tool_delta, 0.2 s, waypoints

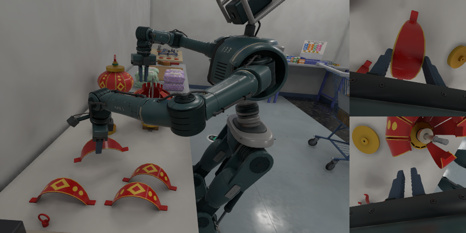R -135 265 1000, 0 100 1, 90 0 44, 14. L -253 428 657, -21 94 26, -33 -32 89, 61. Base. Camera 1319, 3 41 91, 100 -8 0

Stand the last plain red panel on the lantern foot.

R468489493500500474508 L476510493485489477496 B500500500
